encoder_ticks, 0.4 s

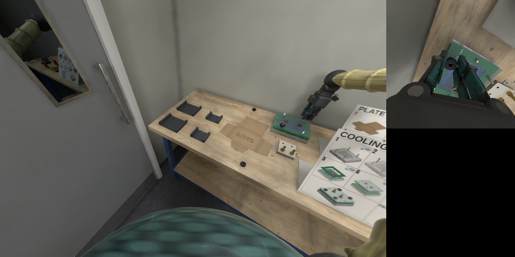R joints 132 53 20 73 -55 -68 -73, 786 -683 100, 2 -1 -100, -95 33 -2, 24. Torso joints 595. Base. Camera 130 3 597, 72 3 -70, 4 -100 0
3553,2654,2280,2873,1419,1274,1212,24,595,0,0,2048

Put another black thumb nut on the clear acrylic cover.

3555,2653,2278,2872,1423,1269,1211,0,594,0,0,2048
